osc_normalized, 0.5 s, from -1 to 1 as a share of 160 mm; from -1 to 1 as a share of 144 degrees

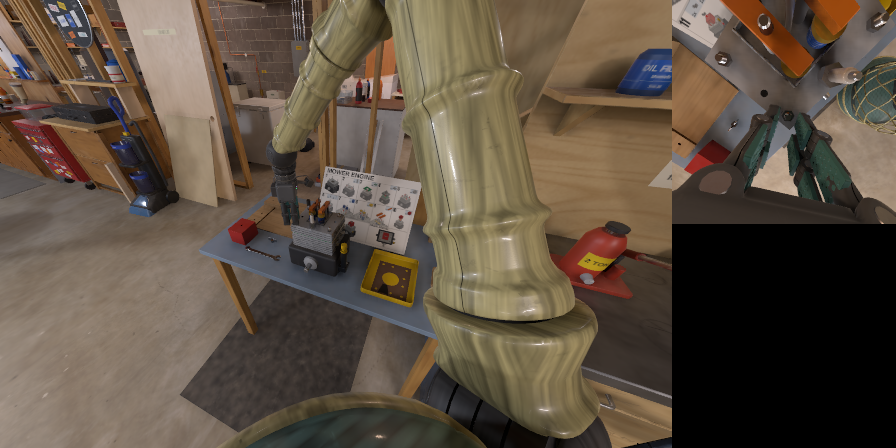R 738 -249 219, 0 0 -100, -87 48 0, 22. Base. Head -32 38. Camera 123 -46 682, 67 -42 -62, -53 -85 0

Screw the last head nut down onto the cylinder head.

[-0.049, 0.008, -0.004, -0.002, 0.000, 0.197, 0.84, 0.000, 0.000, 0.000, 0.000, 0.000]
